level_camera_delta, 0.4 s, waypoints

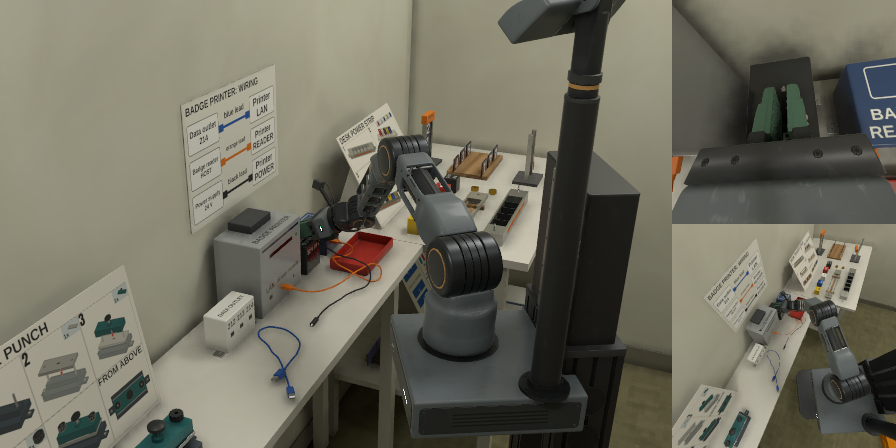R -93 871 1893, -84 42 34, 37 0 93, 11. Base. Camera 978, 0 41 91, 100 0 0

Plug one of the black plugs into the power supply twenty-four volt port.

R533474488499500500489 B500500500
